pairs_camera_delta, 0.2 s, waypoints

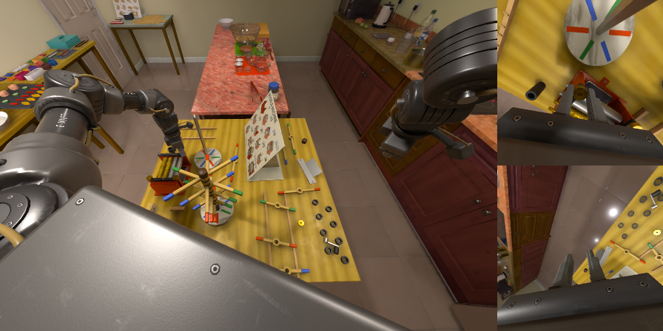R 392 -47 453, 42 28 86, -60 80 3, 26. L -338 -68 846, 0 59 81, 42 73 -54, 25. Base. Head 22 54. Camera 759, 0 -59 -81

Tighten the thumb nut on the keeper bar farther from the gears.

R: position x=+0 y=+0 z=+0 rotation rx=+0.4 ry=-0.2 rz=+0.1 | L: position x=+0 y=+1 z=+0 rotation rx=-0.1 ry=-26.5 rz=-36.4 grip=+8 | base forward=+0 left=+0 turn_left=+0.0 | head pan=-0.1 tilt=+0.0
